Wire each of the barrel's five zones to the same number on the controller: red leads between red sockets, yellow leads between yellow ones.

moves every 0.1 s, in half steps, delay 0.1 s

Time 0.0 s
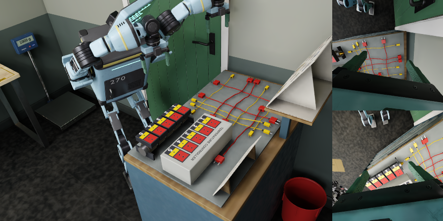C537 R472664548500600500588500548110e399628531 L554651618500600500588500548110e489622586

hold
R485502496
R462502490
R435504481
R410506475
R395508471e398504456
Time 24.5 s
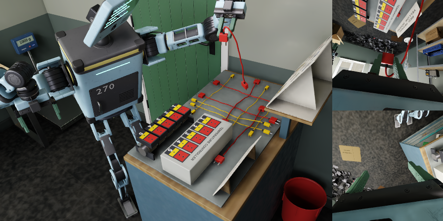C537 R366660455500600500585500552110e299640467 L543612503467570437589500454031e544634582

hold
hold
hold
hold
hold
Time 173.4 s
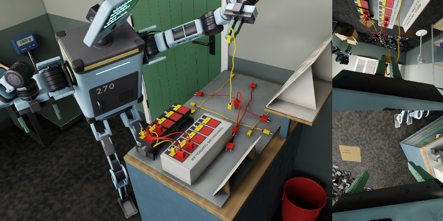C537 R366660455500600500585500552110e299639467 L547613500451563440577500437012e542628582

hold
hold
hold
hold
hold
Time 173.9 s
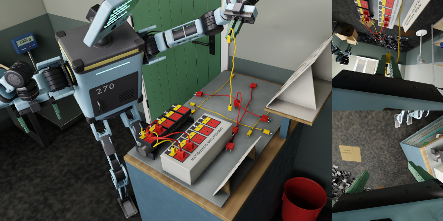C537 R366660455500600500585500552110e299639467 L547613500451563440577500437012e542628582

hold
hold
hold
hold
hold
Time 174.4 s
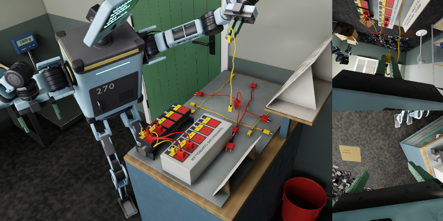C537 R366660455500600500585500552110e299639467 L547613500451563440577500437012e542628582

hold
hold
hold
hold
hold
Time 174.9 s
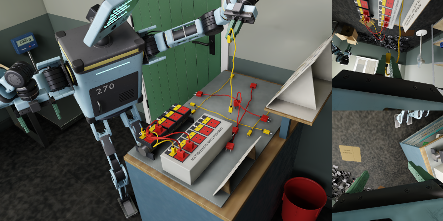C537 R366660455500600500585500552110e299639467 L547613500451563440577500437012e542628582

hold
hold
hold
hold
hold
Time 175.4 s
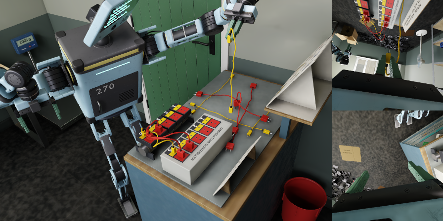C537 R366660455500600500585500552110e299639467 L547613500451563440577500437012e542628582

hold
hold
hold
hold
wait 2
L488512497
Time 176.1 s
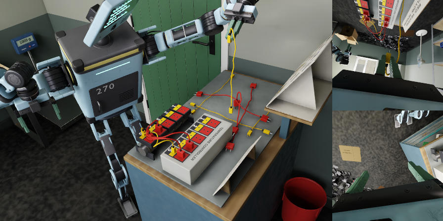C537 R366660455500600500585500552110e299639467 L547613500451563440577500437012e542628582

L473526494
L470532496
L472530495
L470530491
L470532487
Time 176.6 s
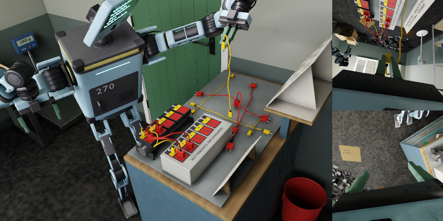C537 R366660455500600500585500552110e299639467 L540620498451563440578500437012e544634587

L471536478
L469540468
L466544462e502512495
L467548460e501510493
L468552461
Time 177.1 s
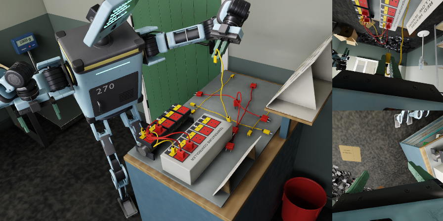C537 R366660455500600500585500552110e299639467 L532631490451563440578500437012e545638587

L469562463
L465574465
L458584468
L442584481e504530509
L426578499e503522518
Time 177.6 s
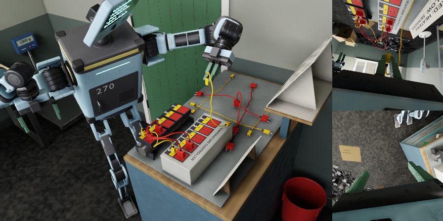C537 R366660455499600500585500552110e299640467 L521651481451563440578500437012e546646586

L412568514500502500500e503518523
L403560522e502514521
L402560525
L403556527
L401558527
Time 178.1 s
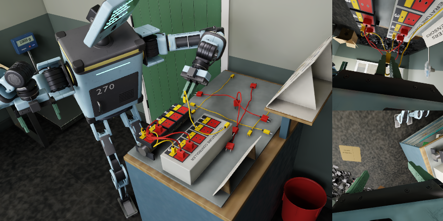C537 R366660455500600500585500552110e299640467 L496669485451563440577500437012e546650590

L400558526
L402556525
L408554524e498510470
L426550521e498512470
L445546515e496518471
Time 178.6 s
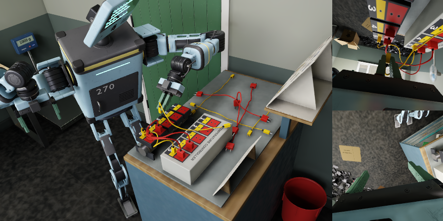C537 R366659455500600500585500552110e299639467 L469684492451563440577500436012e546653583

L465546509e498526479
L480544504e501526491
L493544503e499524498
L500534500
L502520499
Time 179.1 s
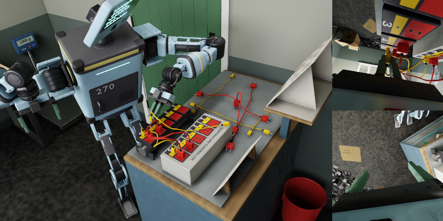C537 R366660455500600500585500552110e299640467 L462696494451563440577500436012e545659580

hold
hold
hold
hold
L499504498504500498500
L498510496508502494500
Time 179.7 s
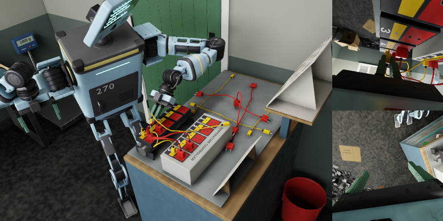C537 R366660455500600500585500552110e299639467 L462699494451564441577500436012e545660579

L498514496508502492500
L499516498507500495500
L499518498
L500518500
L500512500
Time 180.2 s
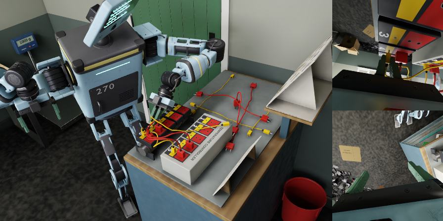C537 R366660455500600500585500552110e299639467 L462703493453568444577500436012e544661576

hold
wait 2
L500508500
L500514500501500497500
L499520498
L497526497504500498500
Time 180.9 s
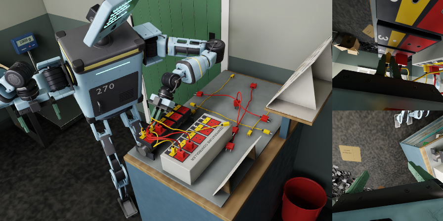C537 R366660455500600500585500552110e299639467 L462704493453568444577500436012e544662576

L496526495
L495528493
L495530493
hold
hold
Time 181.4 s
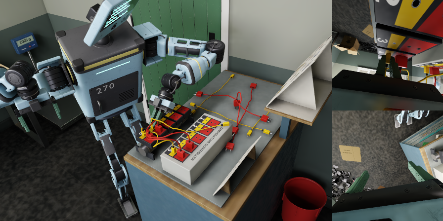C537 R366660455499600500585500553110e299639467 L462705493453568444577500436012e544662576

L497514497
L500500500504500498500
L500498500502500499500
hold
hold
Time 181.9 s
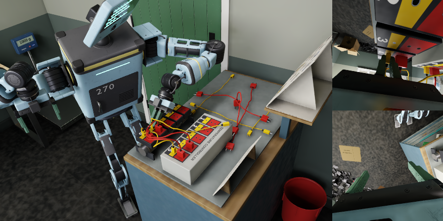C537 R366660455500600500585500552110e299640467 L462705493453569445577500436012e544662576

hold
hold
L501498502498500501510
hold
hold
hold
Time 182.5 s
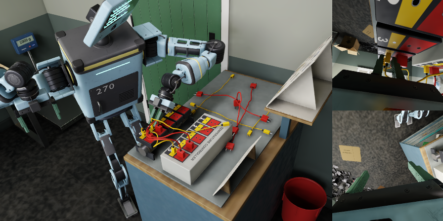C537 R366659455500600500585500552110e299639467 L462704493453568444577500436022e544662576

L505492507
L515476520502500499500
L523460529505502496500e510458533
L528448529509506492500
L526436526517510484500
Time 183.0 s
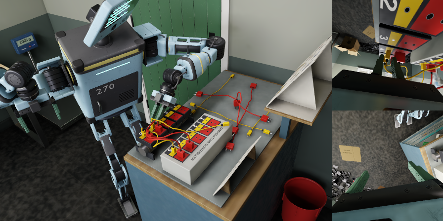C537 R366660455500600500585500552110e299640467 L466698498454571446576500435022e546654582

L523426523527514476500
L529430518532520469508
L544444512533522466500
L564462501534522462500
L583482491534524457500
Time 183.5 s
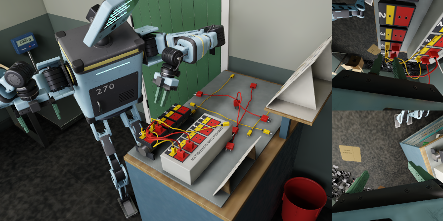C537 R366660455500600500585500552110e299640467 L476680503469591474564500423030e543638573

L594500481531524456500e477466447
L599510477529522455500e477470451
L603516476528522453500e478478453
L603516476525522452500e478486455
L603518476523522451500e478486459
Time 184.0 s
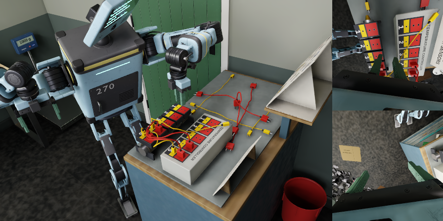C537 R366660455499600500585500552110e299640467 L502681498507600504546500411030e537631561

L602516474520524450500e479484466
L604514473517524449500e478472468
L605516475515522448500e477476473
L598516475512522451500
L588520477511520454500
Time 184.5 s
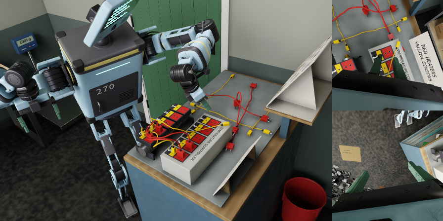C537 R366660455500600500585500552110e299640467 L527685492548587514528500404030e532627554

L571528483508516462500
L549534488504512474500
L525536492501506487500
L509538496
L502530499499502498500
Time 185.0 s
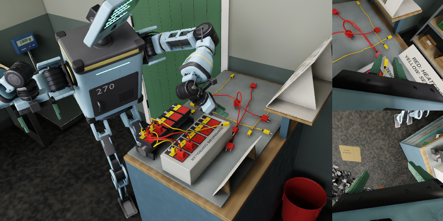C537 R366660455500600500585500552110e299640467 L543694488572569511515500401030e531632549

hold
L500502500
hold
hold
hold
L502514499499496503500
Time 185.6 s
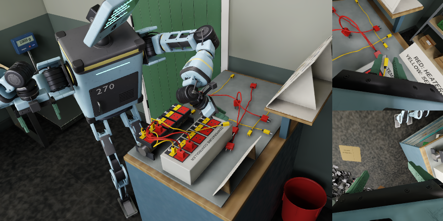C537 R366660455500600500585500552110e299640467 L544696488572569510515500401030e531632549

L502530499500494504500
L502538499500494504500
L502536499500496504500
L500528500e497508493
L500520500
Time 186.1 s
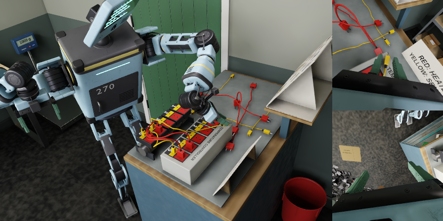C537 R366660455500600500585500552110e299639467 L544705488569571513519500402030e531637547

L500510500
hold
hold
L500500500500500500470
hold
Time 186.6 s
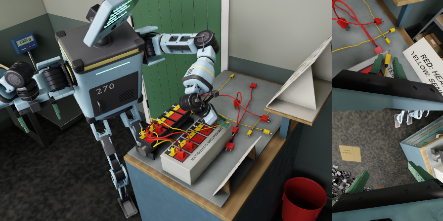C537 R366660455500600500585500552110e299639467 L544707488569571513519500402028e531637547

hold
hold
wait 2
L497476497499498503500
L494454496497496508500
L483448492496490521500
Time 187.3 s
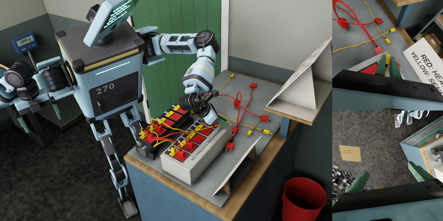C537 R366660455500600500585500552110e299639467 L543703487568572513520500402012e531635548

L471452488493484534500
L462456482488480542500
L456464478486478548500
L449476476482478549500
L446484475479478548500e509508511
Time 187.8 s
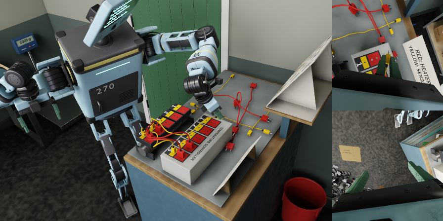C537 R366660455500600500585500552110e299639467 L535692484539591514534500406012e532633550

L443488474477478549500e511508515
L441492473477478547500
L440496471473478544500
L440500471471476545500
L440500471471478543500
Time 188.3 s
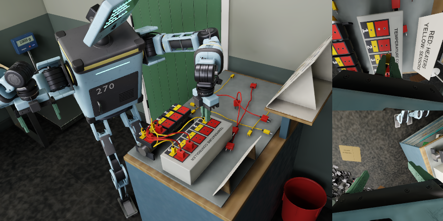C537 R366660455500600501585500552110e299639467 L517689475490599493555500417012e537639556

L441502473468478542500e522532536
L438502472465478539500
L441502473466478537500
L446506475468480533500
L455514480472484527500
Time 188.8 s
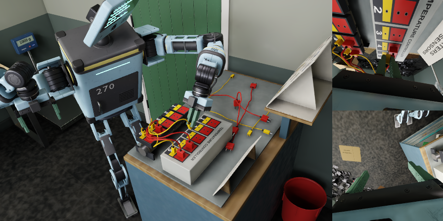C537 R366660455500600500585500552110e299640467 L502689468462585462571500429012e541647564

L468526486479490518500
L481536491487494510500
L492538497493496505500
L498534501e501510502
L500520500
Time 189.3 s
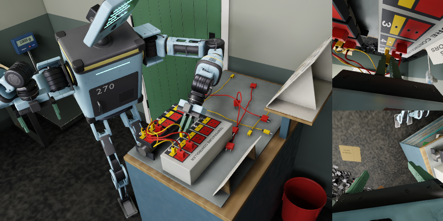C537 R366660455500600500585500552110e299640467 L495697465455570445578500437012e543656569

hold
hold
hold
hold
L500512500
L501522502500502500500
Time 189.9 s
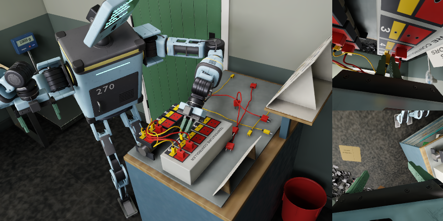C537 R366660455500600500585500552110e299640467 L495699465455570445577500437012e543657568

L501526502
L500522500
L500512500
hold
hold
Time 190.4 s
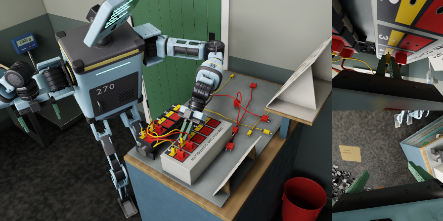C537 R366660455500600500585500552110e299640467 L495703465454570445577500436012e543659569

L500512500
L499518498
L497522497
L496526495504500498500
L495530493
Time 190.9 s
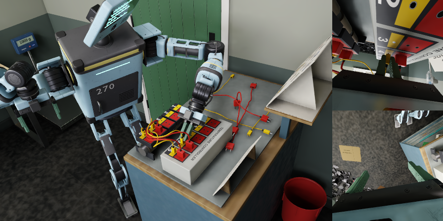C537 R366659455500600500585500553110e299640467 L495705465455570445577500436012e542660568

L492532492504500498500
L493528494
hold
hold
L497514497502500499500
L500502500
